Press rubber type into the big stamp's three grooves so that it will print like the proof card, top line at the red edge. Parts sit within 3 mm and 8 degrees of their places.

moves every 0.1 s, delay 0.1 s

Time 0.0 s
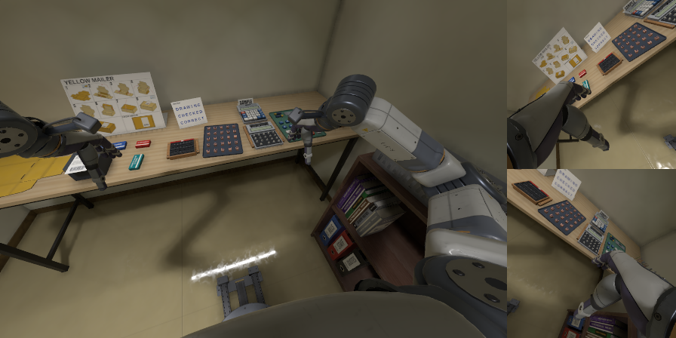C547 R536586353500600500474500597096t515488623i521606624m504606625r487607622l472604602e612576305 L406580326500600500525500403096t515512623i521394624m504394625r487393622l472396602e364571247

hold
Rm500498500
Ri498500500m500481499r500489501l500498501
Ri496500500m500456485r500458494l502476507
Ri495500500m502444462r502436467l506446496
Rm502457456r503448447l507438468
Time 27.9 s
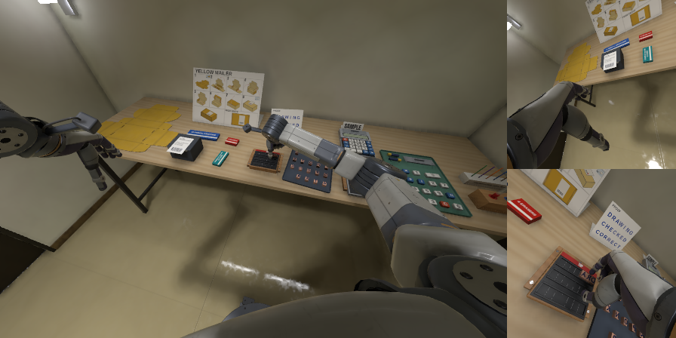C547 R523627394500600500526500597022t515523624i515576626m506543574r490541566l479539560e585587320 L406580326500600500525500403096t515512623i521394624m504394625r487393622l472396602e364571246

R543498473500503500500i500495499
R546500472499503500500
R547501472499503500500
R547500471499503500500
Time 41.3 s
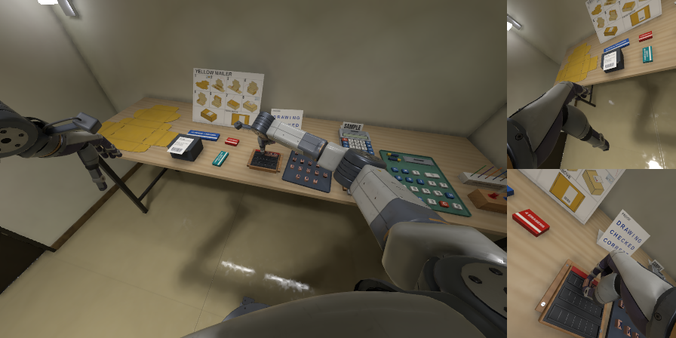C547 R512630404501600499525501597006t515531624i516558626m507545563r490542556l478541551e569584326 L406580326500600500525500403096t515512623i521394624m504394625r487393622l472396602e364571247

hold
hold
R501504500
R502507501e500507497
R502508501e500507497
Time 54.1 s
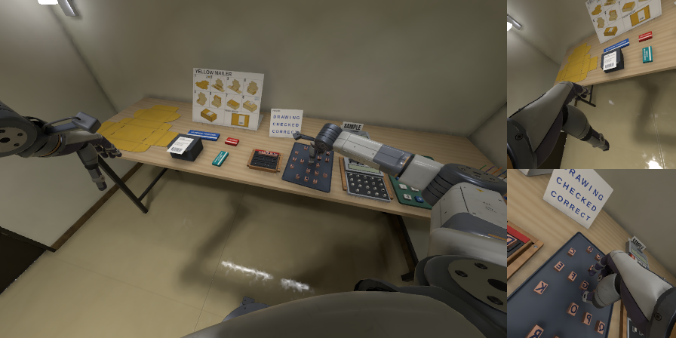C547 R567634392500600500528500596020t515523624i515572625m507544574r490540566l478539559e613577304 L406580326500600500525500403096t515512623i521394624m504394625r487393622l472396602e364571247

hold
hold
R500506499500503500500t500504500i500495500
R501512498500507500500
R500513498t500504500i500495500
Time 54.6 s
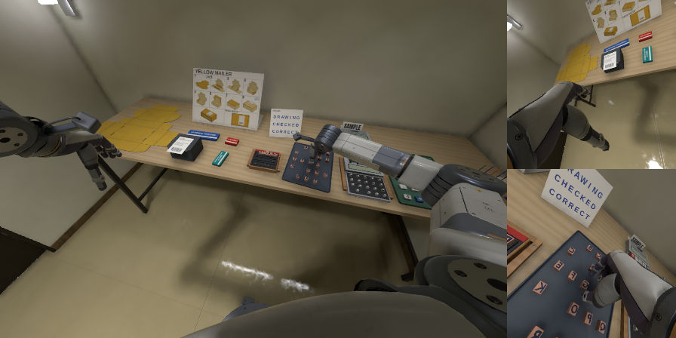C547 R567637392500600500532500595015t515525624i515568625m507544574r490540566l478539559e612578304 L406580326500600500525500403096t515512623i521394624m504394625r487393622l472396602e364571247

R500510500t500504500i500495500
Rt500504500i500495500
Rt499504500i500495500
Rt499504500i500495500
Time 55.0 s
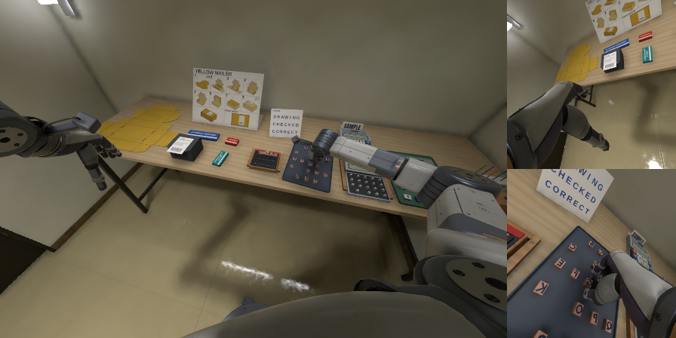C547 R567639392500600500534500594008t515530624i515563626m507544574r490540566l478539559e612579304 L406580326500600500525500403096t515512623i521394624m504394625r487393622l472396602e364571247

Rt500504500i501495500
Rt500501500i500498500
R500499500t501507498i501492497m500500499r500500499l501500499
R500491500t501513496i502486495m500500497r500500497l501500497
R498481500t502517494i503483493
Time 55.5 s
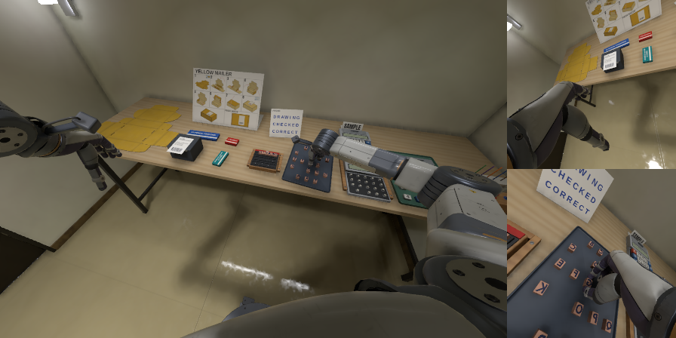C547 R567639392500600500534500594005t515531624i516560625m507544574r490540565l479539559e612578304 L406580326500600500525500403096t515512623i521394624m504394625r487393622l472396602e364571247

R487474503i503485494m500500497r500500497
R474473506t502517494i503483494m500500497r500500497l501500498
R460479509500498500500i503484494m500500497l501501498
R452488511m500500497r500500497l500501498
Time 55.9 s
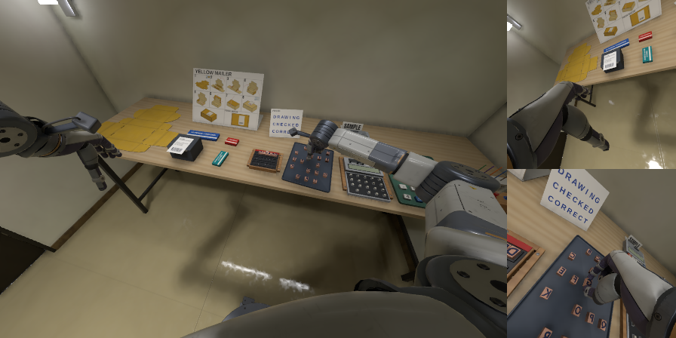C547 R560628393500600500533500594004t515533624i516560625m507544570r490540562l479539556e607577309 L406580326500600500525500403096t515512623i521394624m504394625r487393622l472396602e364571247

R448495512499498500500m500500497r500501497l500500498
R449498512500498500500
R448499512500498500500t502516495i502483494m500500497r500501497l500501498
R448501511500498500500
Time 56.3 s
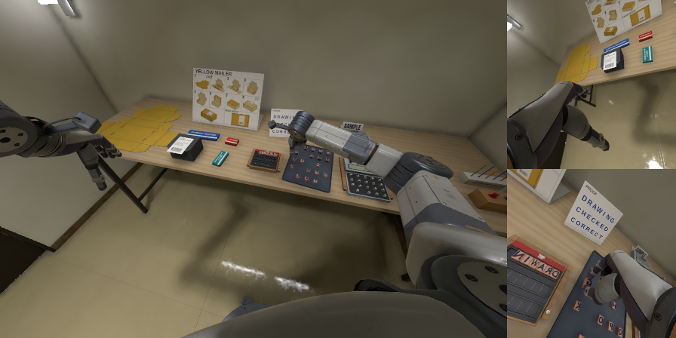C547 R538626398500600500530500595004t515533624i517560625m507544567r490541559l479540553e591580320 L406580326500600500525500403096t515512623i521394624m504394625r487393622l472396602e364571247

R448500512500498500500m500500497r500501498l500501498
R449501512500498500500
R451503511501498500500
R457508509501498500500m500501499r500501499l500501499
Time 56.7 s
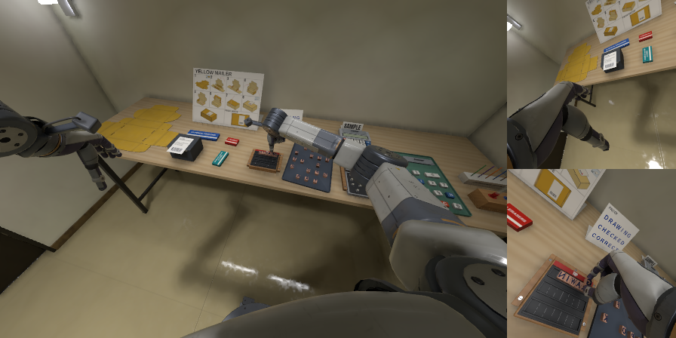C547 R517626403500600499528501596004t515533624i517560626m507544564r490542557l478541551e573580327 L406580326500600500525500403096t515512623i521394624m504394625r487393622l472396602e364571247

R468509507
R479509505
R491506502
R497502501
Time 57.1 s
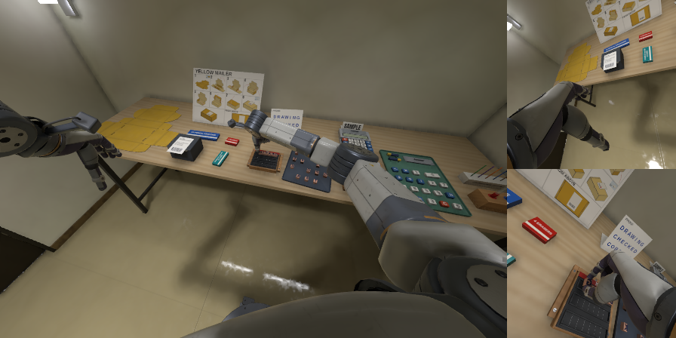C547 R504630406500600500526500597005t515533624i517560626m507545563r490542556l478542550e563581329 L406580326500600500525500403096t515512623i521394624m504394625r487393622l472396602e364571247

hold
R500500500500499500500
hold
R501500500
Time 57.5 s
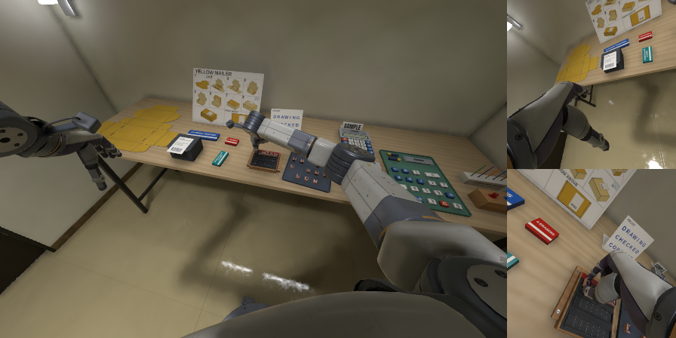C547 R504630406500600500525500597005t515532624i517560626m507545563r490542556l478542550e563581329 L406580326500600500525500403096t515512623i521394624m504394625r487393622l472396602e364571247

hold
hold
R501503499500502500500
R502507498500504500500
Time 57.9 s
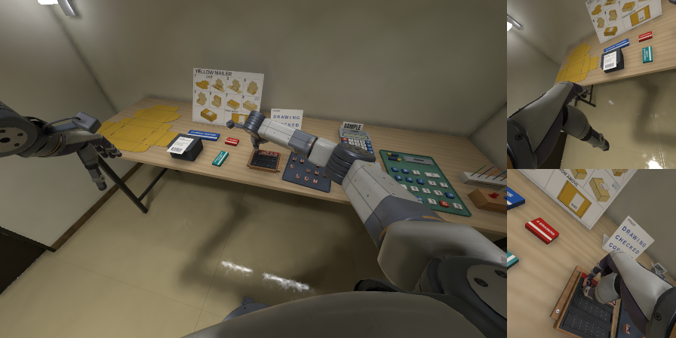C547 R505630406500600500526500597005t515532624i517560626m507545563r490542556l478542550e563581329 L406580326500600500525500403096t515512623i521394624m504394625r487393622l472396602e364571247

R502508498
R501506500
R501503500500501500500t503517495r499501500
R500501500
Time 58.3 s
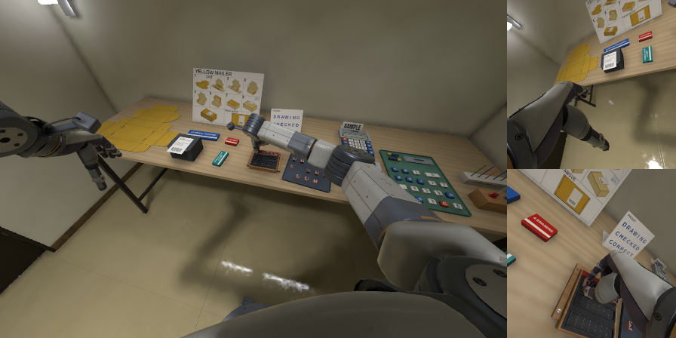C547 R505633406500600500529500596005t515532624i517560626m507545563r490542556l478542550e562582328 L406580326500600500525500403096t515512623i521394624m504394625r487393622l472396602e364571247

hold
hold
R500500500t501509497i501491497
R500501500t499500500i500499500
Rt500498500i500502500
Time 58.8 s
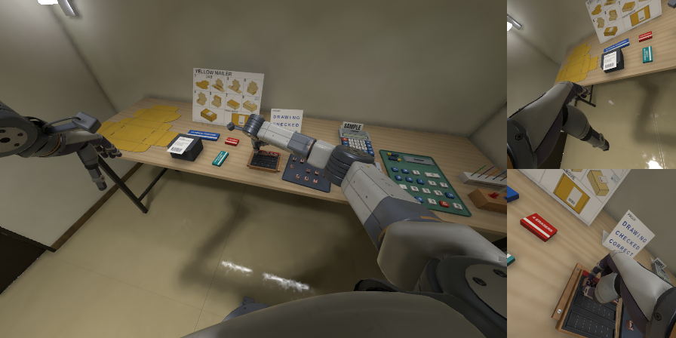C547 R505633406500600500530500596006t516532624i516560626m507545563r490543556l478542550e562582328 L406580326500600500525500403096t515512623i521394624m504394625r487393622l472396602e364571247

R500500500t500496500i500504500
R500498500t500495500i499506500m500500502r500499502l500499501
R500496500i499506500m500497504r500500504l501497503
R500493500i499503500m499500506r500499504l500498504
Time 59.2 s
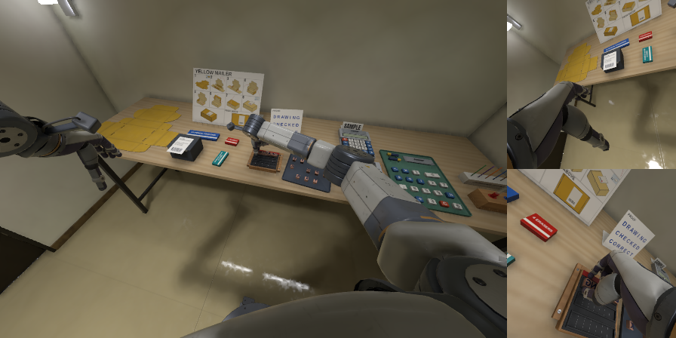C547 R505632406500600500530500596013t515527624i516566626m507544565r490542558l478541552e562582328 L406580326500600500525500403096t515512623i521394624m504394625r487393622l472396602e364571247

R500490499t499500500m499500506r501497504l501498506e500500500
R498490491t500501500m500500503r500498505
R496495482m500500502l501500504
R497499485m500500502r500501503l501500502
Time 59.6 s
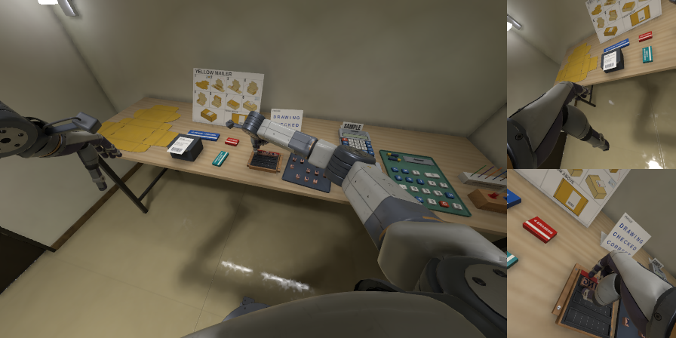C547 R504629402500600500530500596013t515527624i515567626m506543570r490540563l478539558e564583328 L406580326500600500525500403096t515512623i521394624m504394625r487393622l472396602e364571247

R498504493r500500502l500500502
R500513499m500500502r500500502
R500519500m500500502l500500501
R500517499m500500502
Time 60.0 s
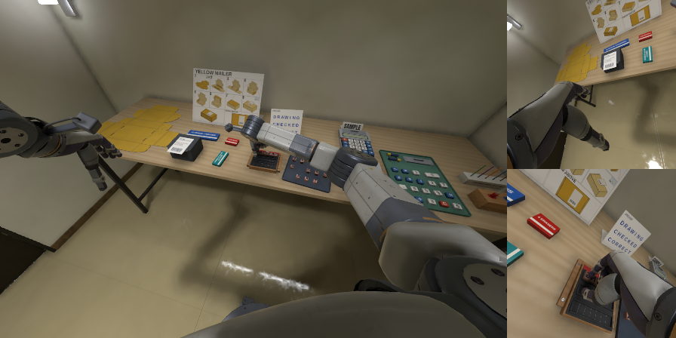C547 R504631402500600502530498595012t515527624i515565625m506543572r490540566l478539560e565584328 L406580326500600501525501403096t515512623i521394624m504394625r487393622l472396602e364571248

Rm500500502
hold
hold
Ri500502501
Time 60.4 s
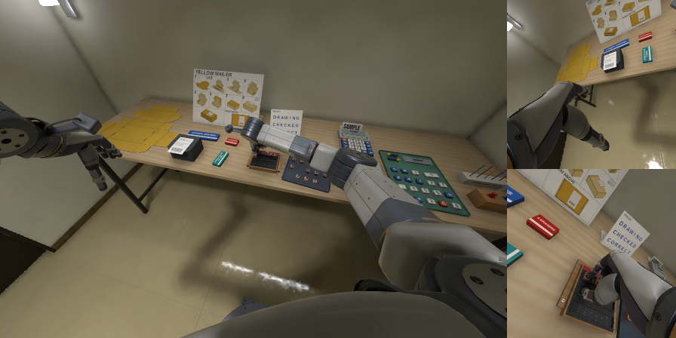C546 R504631402500600503530497595012t515527624i515565625m506543574r490541566l478539560e565584328 L406580326500600501525501403096t515512623i521394624m504394625r487393622l472396602e364571248

hold
Ri500503501
hold
R500513498t500496500i500508501
R500501499i500509501
R502489500t500496500i500509501
R513485504
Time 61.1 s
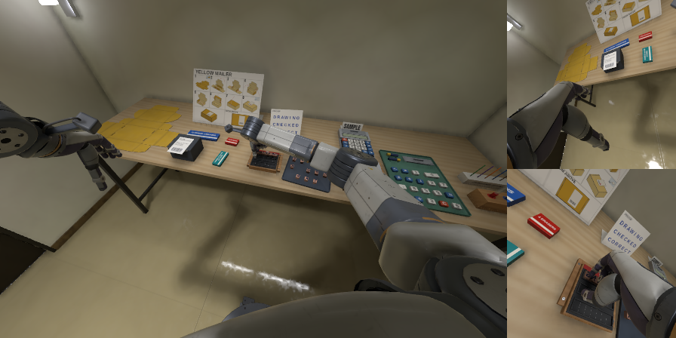C547 R504630400500600501530499596020t515523624i515573626m506543574r490541566l478539560e565583328 L406580326500600500525500403096t515512623i521394624m504394625r487393622l472396602e364571247

R526487505i500499500
R539493507i500496500
R547497510500499501500
R551501511e534499490
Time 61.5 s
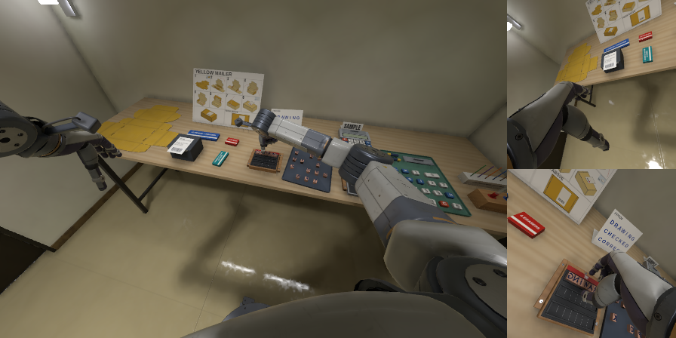C547 R519626403500600500529500596020t515522624i515572626m506543574r490541566l478539560e576580326 L406580326500600500525500403096t515512623i521394624m504394625r487393622l472396602e364571247

R551502511e532499489
R549506510e528499489
R549510510e526500488
R547514510
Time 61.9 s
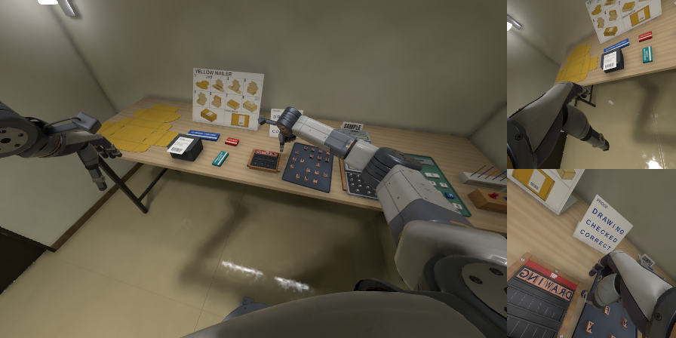C547 R540628408500600500529500596020t515522624i515571626m506543574r490541566l478539560e588580321 L406580326500600500525500403096t515512623i521394624m504394625r487393622l472396602e364571247

R543516509
R532514507
R520510504
R510506502500499499500
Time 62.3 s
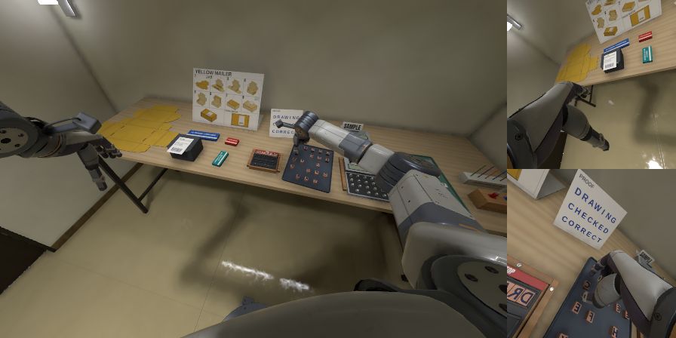C547 R554634411500600500529500596020t515522624i515571626m506543574r490541566l478539560e594581318 L406580326500600500525500403096t515512623i521394624m504394625r487393622l472396602e364571247

hold
R500500500500500500500
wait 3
R500507500t500505500i500493500
R500513500
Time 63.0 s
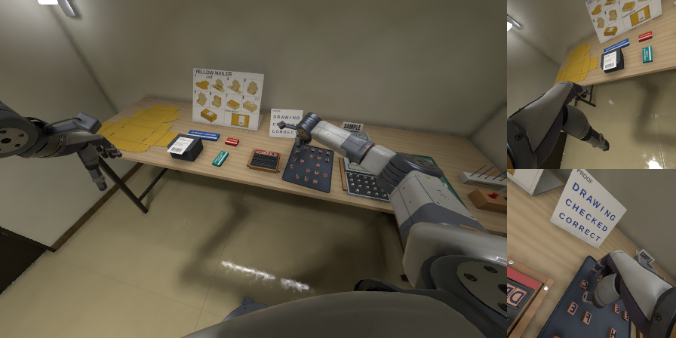C547 R555635411500600500528500596020t515523624i515571626m506543574r490541566l478539560e594581318 L406580326500600500525500403096t515512623i521394624m504394625r487393622l472396602e364571247

R500513499t500505500i500493500
R499509500t500505500i500493500
Rt500504500i501493500
Rt500504500i501493500
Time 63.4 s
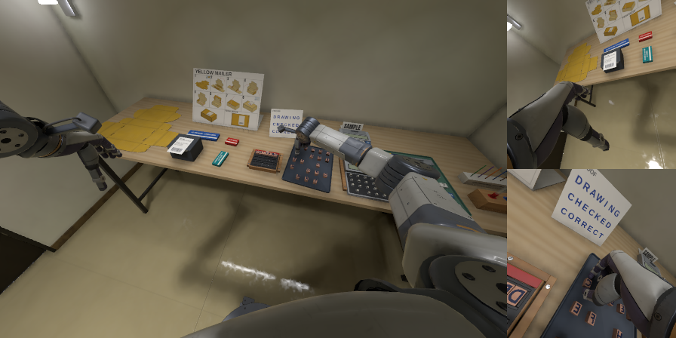C547 R554639411500600500528500596009t515529624i515562626m506543574r490541566l478539560e593582317 L406580326500600500525500403096t515512623i521394624m504394625r487393622l472396602e364571247

Rt500502500i501494499
Rt500506498i501492497l501500499
Rt501513496i502486495m500500497r500500497l501500497
R501499500t502519494i503483493
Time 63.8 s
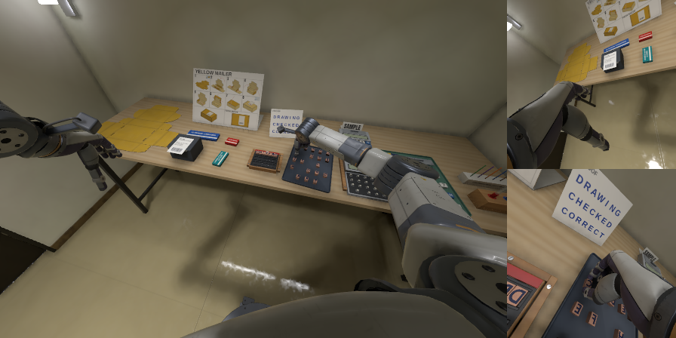C547 R554639411500600500528500596006t515529625i516558626m506543574r490541566l479539559e594582317 L406580326500600500525500403096t515512623i521394624m504394625r487393622l472396602e364571247

R501491500m500500497r500500497
R499481499i503483493m500500497r500500497l501500497
R490474494500499500500m500500497
R480473488m500500497r500500497
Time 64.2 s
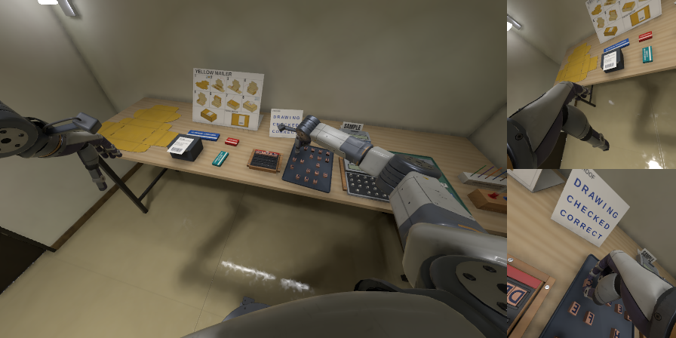C547 R554634410500600500528500596005t515531624i518558626m506544570r490540562l479539556e595580317 L406580326500600500525500403096t515512623i521394624m504394625r487393622l472396602e364571247

R471479483m500500497r500501497l500500498
R465487479
R462494477t503518494m500500497r500501497l500501498
R462498476500499500500
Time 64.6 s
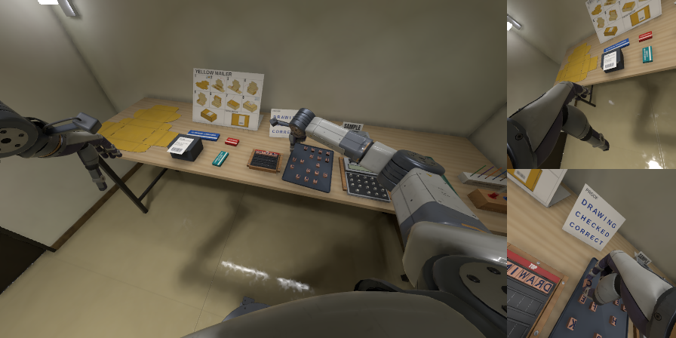C547 R539626401500600500527500596005t515531624i518558626m506544566r490541558l479539553e593579319 L406580326500600500525500403096t515512623i521394624m504394625r487393622l472396602e364571247

R465504478m500500497r500501498
R467508480m500501498l500501499
R475509485
R484509490t504517495m500501499r499501499l500501499
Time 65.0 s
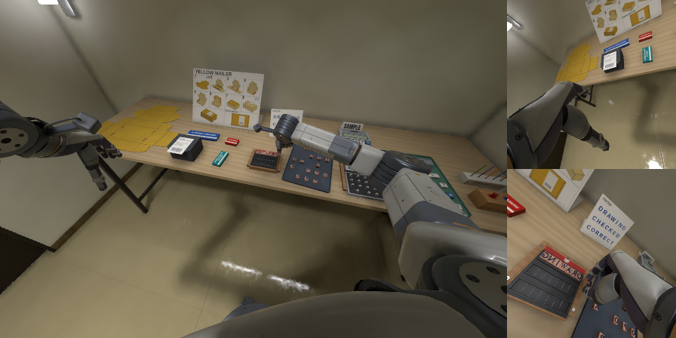C547 R527628394500600500527500596005t515531624i518558626m506544563r490542557l479540552e588582321 L406580326500600500525500403096t515512623i521394624m504394625r487393622l472396602e364571247

R493506496
hold
hold
hold
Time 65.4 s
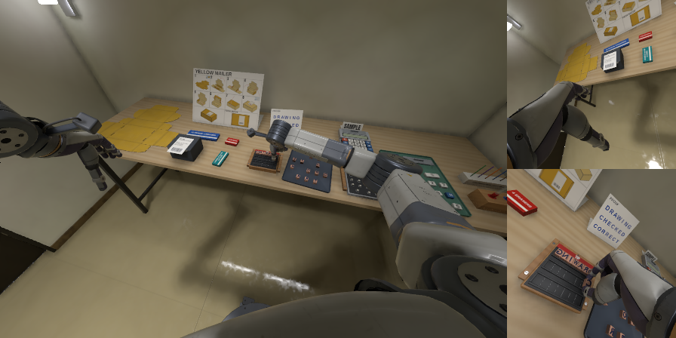C547 R524630392500600500527500596005t517531624i518558626m506545563r490543556l478541551e587583321 L406580326500600500525500403096t515512623i521394624m504394625r487393622l472396602e364571247

hold
R501504501500503500500
R502508501500506500500
R502509500
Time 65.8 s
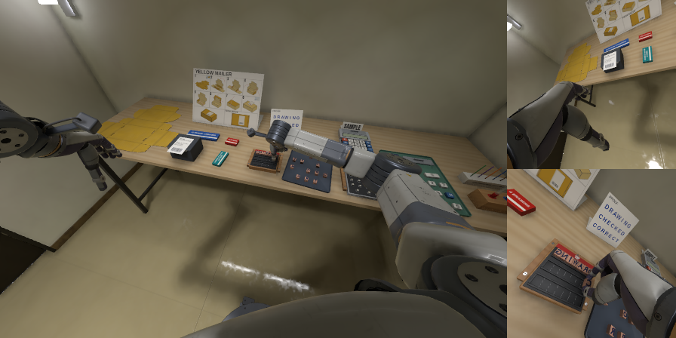C547 R525632392500600500532500595005t517531624i518558626m506545563r490543556l478541551e586583321 L406580326500600500525500403096t515512623i521394624m504394625r487393622l472396602e364571247

R501506500
hold
hold
hold
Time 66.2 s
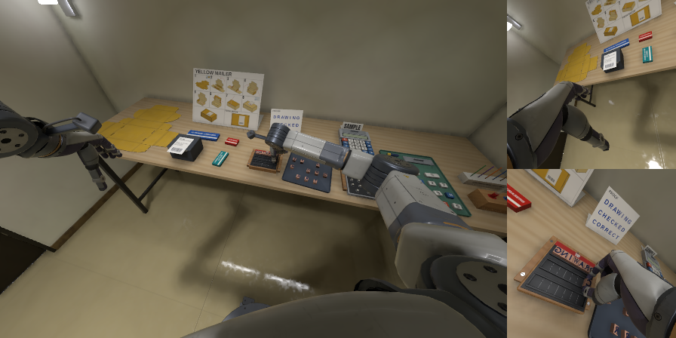C547 R525633392500600500532500595005t517531624i518558626m506545563r490543556l478541551e586584321 L406580326500600500525500403096t515512623i521394624m504394625r487393622l472396602e364571247

Rt501509497i500491497
R500501500t500501500i500499500
Rt500498500i500502500
R500500500t500496500i500504500
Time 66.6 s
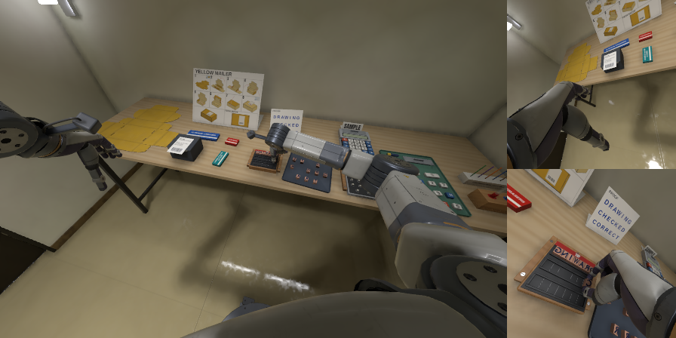C547 R525634392500600500532500595008t516529625i518559626m506545563r490543556l478541551e586584321 L406580326500600500525500403096t515512623i521394624m504394625r487393622l472396602e364571247

R500499500t500495500i500508500m500499503r500499502l500499502
R500497500t499495500i498508500m500499507r501497503l501497503
R500492500t499497500i498507500m500498507r500498506l501498505e500501500
R500488499t499499500i498506500m500499507r500499504
